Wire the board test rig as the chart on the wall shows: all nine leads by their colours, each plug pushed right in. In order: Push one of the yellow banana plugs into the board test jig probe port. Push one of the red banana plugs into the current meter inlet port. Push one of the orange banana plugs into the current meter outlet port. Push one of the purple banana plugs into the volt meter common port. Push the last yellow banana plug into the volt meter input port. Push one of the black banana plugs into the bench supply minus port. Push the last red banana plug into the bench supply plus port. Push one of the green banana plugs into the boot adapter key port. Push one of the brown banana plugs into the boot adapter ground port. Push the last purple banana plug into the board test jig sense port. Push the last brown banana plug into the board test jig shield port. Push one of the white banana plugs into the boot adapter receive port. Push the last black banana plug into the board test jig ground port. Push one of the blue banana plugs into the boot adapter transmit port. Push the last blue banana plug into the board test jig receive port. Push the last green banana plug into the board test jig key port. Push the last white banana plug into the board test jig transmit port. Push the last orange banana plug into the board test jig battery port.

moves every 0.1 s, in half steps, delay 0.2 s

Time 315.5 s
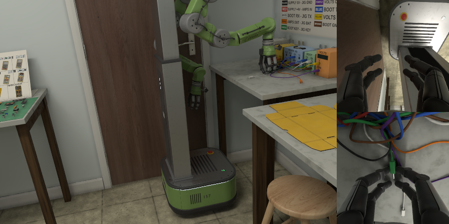C521 R634610673500600500533500406010t518487647i518513647m482511647r482490647e562553648 L526676739476597496518500402050t518533646i518467646m482467646r482533646e484564740

Rm500495500r500506500
Rm500494500r500506500
Ri500501501m500493499r500506499
R500502500t500505498i500494498m500490495r500510495
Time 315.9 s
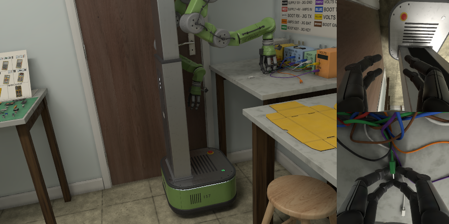C521 R634610674500600500534500406012t518486647i518514646m482508648r482495648e562553648 L526676739476597496518500402050t518533646i518467646m482467646r482533646e484564740

Rt500517493i500478490m500474485r500526485
Rt500501500i500499500m500494498r500505498
Rt500510496i500484493m500479489r500521489
Rt500521489i500469483m500465477r500535477
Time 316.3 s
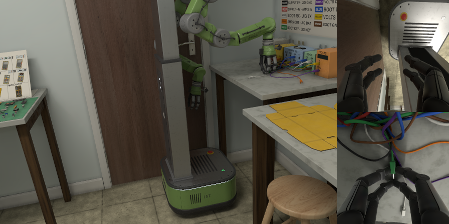C521 R634610674500600500534500406007t518489646i518512646m482506647r482496647e562553649 L526676739476597496518500402050t518533646i518467646m482467646r482533646e484564740

Rt500528483i500461474m500457467r500543466
R492498497500504500500m500457467
R481492495500508500500
R463490496500514500500
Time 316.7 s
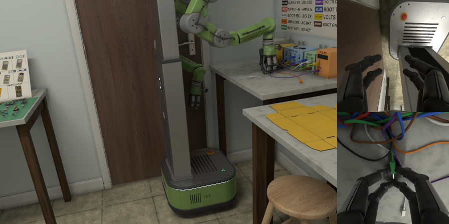C521 R634610674500600500534500406006t518490646i518511646m482506647r482496647e562553649 L526676739476597496518500402050t518533646i518467646m482467646r482533646e484564740

R447492499500520500500
R441494504500528500500
R439496509500532500500
R442500512500530500500
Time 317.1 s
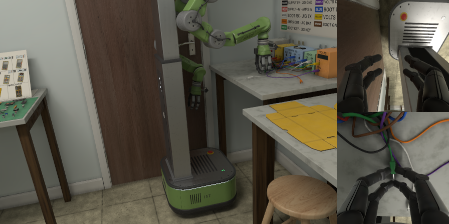C521 R627608673500600500524500403006t518490645i518511646m482506647r482496647e556553646 L526676739476597496518500402050t518533646i518467646m482467646r482533646e484564740

R450502511499526503500
R470502506499516503500
hold
hold
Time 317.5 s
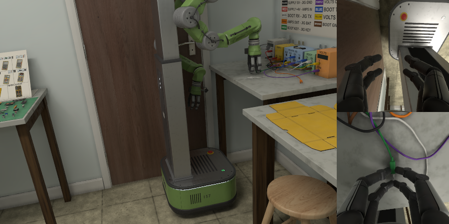C521 R615608676500600500502500400005t518490645i518511646m482506647r482496647e546554643 L526676739476597496518500402050t518533646i518467646m482467646r482533646e484564740

R497500499
hold
hold
hold
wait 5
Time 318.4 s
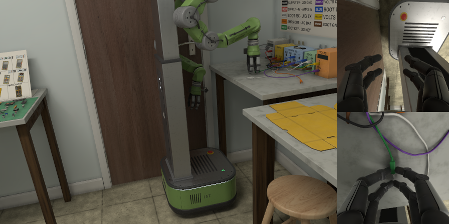C521 R614608676500600500501500400005t518490645i518511646m482506647r482496647e546554642 L526676739476597496518500402050t518533646i518467646m482467646r482533646e484564740

R483500501500492500500
R468498501500482500500
R459498500500476500500
R463500501500476500500e476506484 Le500498500
R483504505500480500500e493510494
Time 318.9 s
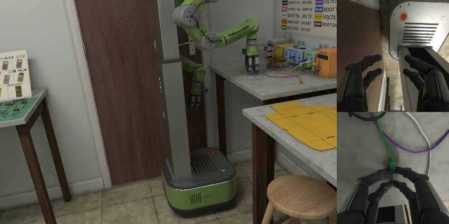C521 R611608676500600500507500400005t518490645i518511646m482506647r482496647e543553641 L526676739476597496518500402050t518533646i518467646m482467646r482533646e484564740

R506506508501486502500e511506506
R524510509e523504514
R532510508e527508517 Le500498500
R524506505
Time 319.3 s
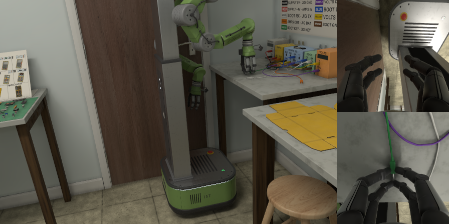C521 R607608677500600500520499402005t518490645i518511646m482506647r482496647e541554639 L526676739476597496518500402050t518533646i518467646m482467646r482533646e484564740

hold
hold
hold
Rt500517491i500473485m500470481r500530481
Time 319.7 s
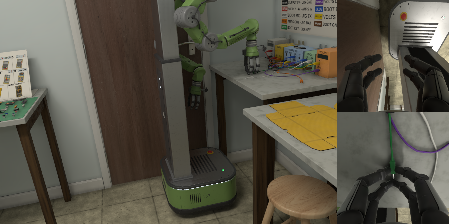C521 R612610678499600500522500402005t518490645i518511646m482506647r482497647e545555642 L526676739476597496518500402050t518533646i518467646m482467646r482533646e484564740

Rt500504499i500493498m500492497r500508497
Rt500499500i500501500m500501500r500499500
Rt500499500i500501500m500501500r500499500
Rt500499499i500501499m500501499r500498499
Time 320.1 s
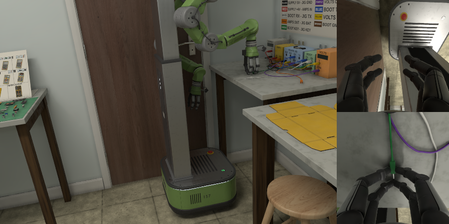C521 R612610678500600500522500402008t518489646i518512646m482507648r482496648e545555642 L526676739476597496518500402050t518533646i518467646m482467646r482533646e484564740

Rt500498499i500501499m500502499r500498499
Rt500493500i500506500m500508500r500492500
Rt500491501i500508501m500511500r500487500
Rt500494502i500506501m500511500r500488500
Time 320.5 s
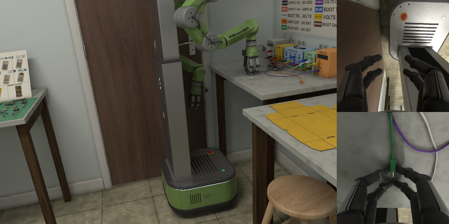C521 R612610678500600500522500402013t518486645i518515646m482509647r482493647e545555642 L526676739476597496518500402050t518533646i518467646m482467646r482533646e484564740

Rt500499501i500501500m500508499r500490499
Rt500502500i500498500m500503499r500497499
R500498500i500498500m500499500
R503498501r500501500
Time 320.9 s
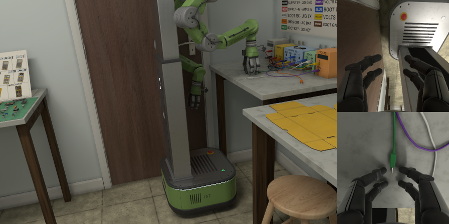C521 R612610678500600500522500402026t518479647i518521647m482520647r482481647e545555642 L526676739476597496518500402050t518533646i518467646m482467646r482533646e484564740

R508496503
R519494505
R541494508
R553496512
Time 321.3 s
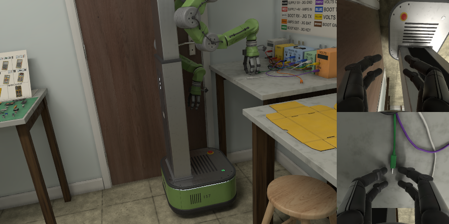C521 R613609678500600500522500402022t518481646i518519647m482519647r482481646e546555642 L526676739476597496518500402050t518533646i518467646m482467646r482533646e484564740

R543502509
R526506504
hold
R502500499
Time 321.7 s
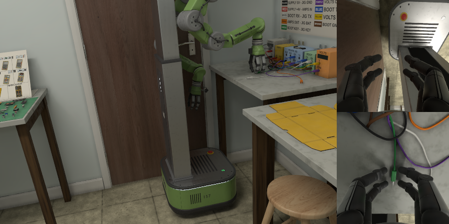C521 R621609680499600500522500402022t518481646i518519646m482519647r482481646e554555646 L526676739476597496518500402050t518533646i518467646m482467646r482533646e484564740

hold
hold
R518502505t500503500i500496500m500496500r500503500
R534504507t500504500i500495500m500495500r500504500
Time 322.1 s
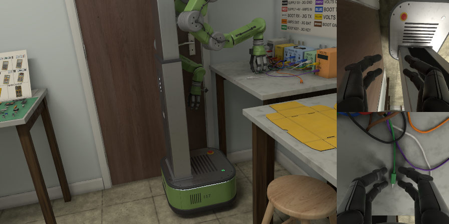C521 R623610680500600500522500402022t518481646i518519646m482519647r482481646e555556647 L526676739476597496518500402050t518533646i518467646m482467646r482533646e484564740

R524504505t500504500i500495500m500495500r500504500
R503504501t500504500i500495500m500495500r500504500
R493504499t500504500i500495500m500495500r500504500
Rt500504500i500495500m500495500r500504500
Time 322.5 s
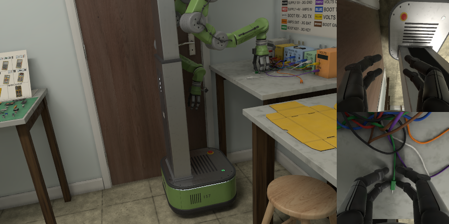C521 R627610682500600500522500402013t518485646i518514646m482514647r482485646e559556648 L526676739476597496518500402050t518533646i518467646m482467646r482533646e484564740

Rt500504500i500495500m500499500r500499500
R496506500t501504500i500495500m500501500r500499500
Rt501504500i500495500
Rt500504500i500495500
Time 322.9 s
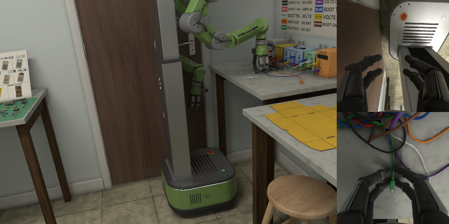C521 R627610681500600500522500402003t518490646i518509647m482512647r482486647e558556648 L526676739476597496518500402050t518533646i518467646m482467646r482533646e484564740

Rt500505500i500494500
Rt500506500
Rt500506497i500491496m500492497r500507497
Rt500518490i500474485m500475488r500524489
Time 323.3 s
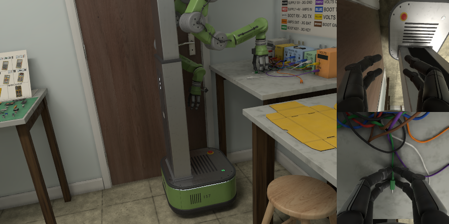C521 R627610681501600500522500402000t518492648i518508648m482513647r482485647e558556648 L526676739476597496518500402050t518533646i518467646m482467646r482533646e484564740

Rt500528482i500460472m500463477r500537478
Rt500531480i500457468m500460473r500540474
Ri500461470
hold
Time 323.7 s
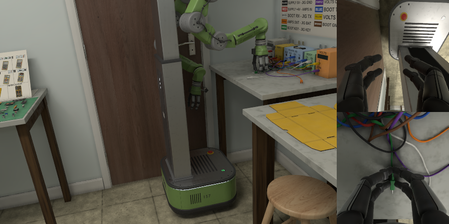C521 R627610682500600500522500402000t518496646i518504646m482510646r482488645e558556648 L526676739476597496518500402050t518533646i518467646m482467646r482533646e484564740

R497502499
R497488499500504500500
R497472499500516500500
R500462500500546500500
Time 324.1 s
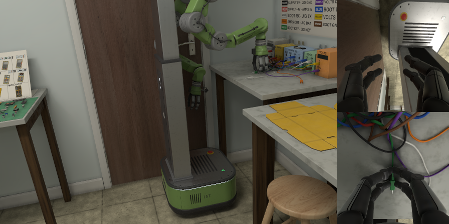C521 R626610681500600500522500402000t518495646i518504646m482509646r482488645e558556648 L526676739476597496518500402050t518533646i518467646m482467646r482533646e484564740

R500460500500576500500
R505460502500590500500
R513460505500592500500
R522464510501592502500
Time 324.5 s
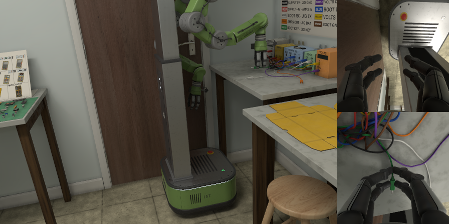C521 R627602681501600500482500402000t518495646i518504646m482509646r482488645e558555648 L526676739476597496518500402050t518533646i518467646m482467646r482533646e484564740

R530470513499592503500
R537476515498592501500
R538480518500592500500e541492519
R538484518500592500500e541488519
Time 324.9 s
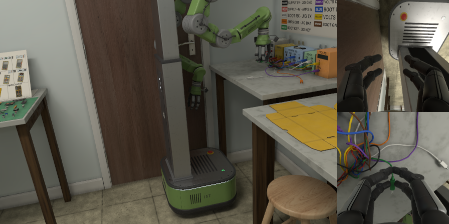C521 R632595684500600500424500434000t518495646i518504646m482509646r482488645e564554651 L526676739476597496518500402050t518533646i518467646m482467646r482533646e484564740

R540484517500592500500e541486519
R540486517500594500500e538486518
R540486517499594498500e538488516
R540488517499592498500e538488516
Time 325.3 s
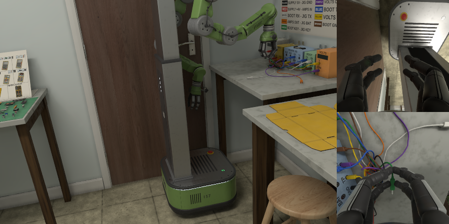C521 R640592688499600500400499496000t518495646i518504646m482509646r482488645e573552656 L526676739476597496518500402050t518533646i518467646m482467646r482533646e484564740

R540488517500592500500
R542490517500594500500
R541496515499594498500
R537502515501592497500
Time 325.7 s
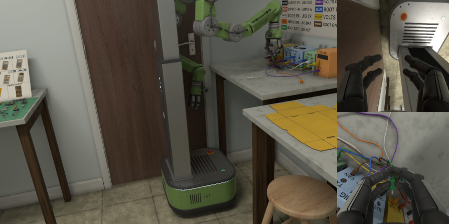C521 R649590692499600500420499560000t518495646i518504646m482509646r482488645e582549660 L526676739476597496518500402050t518533646i518467646m482467646r482533646e484564740

R533506512501588497500
R530510509501562497500
R529512507499534498500
R517510504
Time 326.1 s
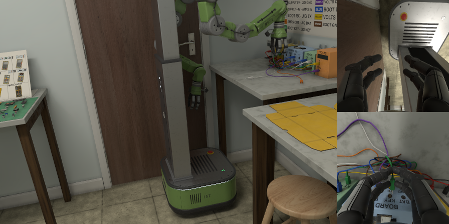C521 R657590695499600500467500594000t518495646i518504646m482509646r482488645e590551663 L526676739476597496518500402050t518533646i518467646m482467646r482533646e484564740

R504504500502504499500
R497500499502500499500
hold
hold
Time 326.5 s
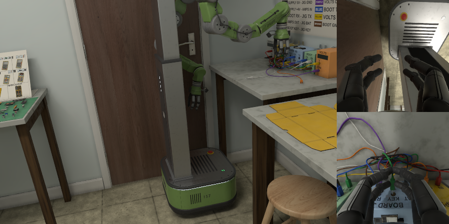C521 R661593696499600500482500598000t518495646i518504646m482509646r482488645e594552665 L526676739476597496518500402050t518533646i518467646m482467646r482533646e484564740

R500504500501496497500
R503510501501494497500
R506510499
R509506500
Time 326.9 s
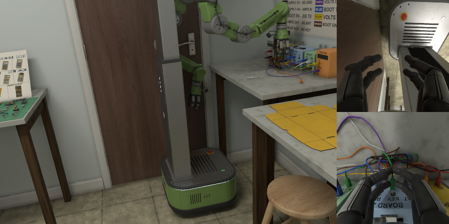C521 R661593696501600500480500598000t518495646i518504646m482509646r482488645e594552665 L526676739476597496518500402050t518533646i518467646m482467646r482533646e484564740

R512502502
R512502502
R511500500
R509498500
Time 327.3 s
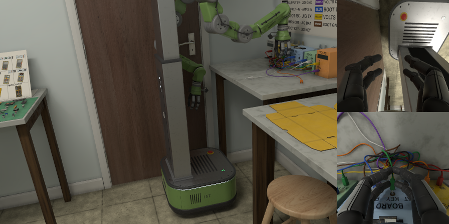C521 R663595696500600500479500598000t518495646i518504646m482509646r482488645e595552665 L526676739476597496518500402050t518533646i518467646m482467646r482533646e484564740

hold
hold
hold
R511496500
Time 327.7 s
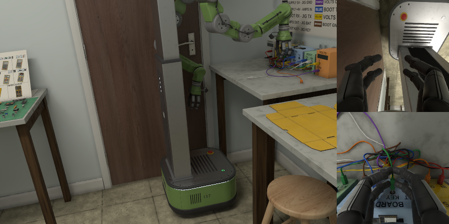C521 R664595696500600500479500598000t518495646i518504646m482509646r482488645e597552666 L526676739476597496518500402050t518533646i518467646m482467646r482533646e484564740

R519494503
R523494503
R525496502
R528496503
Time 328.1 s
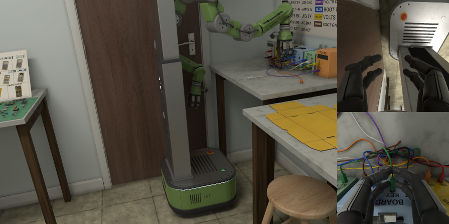C521 R666595697500600500479500598000t518495646i518504646m482509646r482488645e598551666 L526676739476597496518500402050t518533646i518467646m482467646r482533646e484564740

R525498502
R525496502
R522496501
R513496499
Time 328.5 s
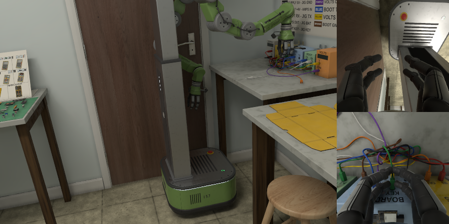C521 R668595697499600500479500598000t519495646i518504646m482509646r482488645e601549667 L526676739476597496518500402050t518533646i518467646m482467646r482533646e484564740

R506496498
R504496498
hold
R506496499
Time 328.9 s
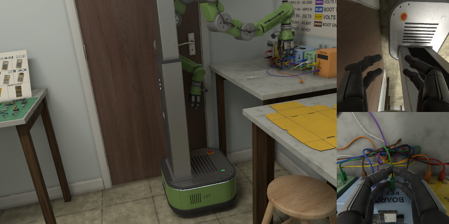C521 R668595697500600500479500598000t519495646i518504646m482509646r482488645e600550667 L526676739476597496518500402050t518533646i518467646m482467646r482533646e484564740

hold
Rt500528481i500461470m500462473r500538475
R504496498t500518488i500472481m500472483r500529484
R501494497t500498497i500497495m500494496r500507496
R496476495t500484500i500516500m500511500r500491501
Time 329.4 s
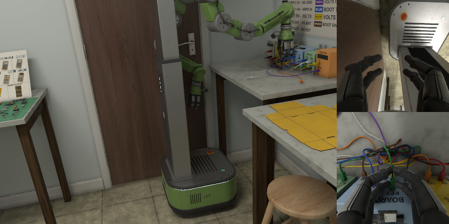C521 R668595697500600500479500598000t519495646i518504646m482509646r482488645e600550666 L526676739476597496518500402050t518533646i518467646m482467646r482533646e484564740

R487460490500494500500t500482501i500521501m500514500r500488501
R468464477500462500500t500486502m500514501r500488502
R446482462500428500500t500495501i500508501m500507501r500494501
R436496454500412500500m500501500
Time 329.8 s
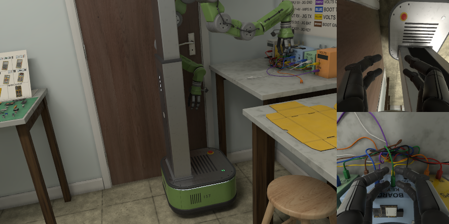C521 R667591696501600500478500597018t519482646i518515646m482517646r482482646e599549666 L527676739475597496518500402050t518533646i518467646m482467646r482533646e484564740

R435504452498408501500m500499500
R438508453498406501500
R438510453498406501500
R438512453499408503500r500501500
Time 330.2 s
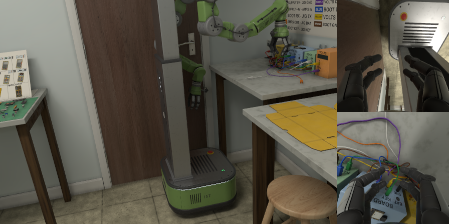C521 R655589688501600501428500569031t519476647i518523647m482524646r482477647e587550659 L526676739476597496518500402050t518533646i518467646m482467646r482533646e484564740

R436512454497408503500e432488469 Le500498500
R436512454498406501500e428488470
R436514454498406501500e428490470 Le504498500
R436516454498408501500e429496472
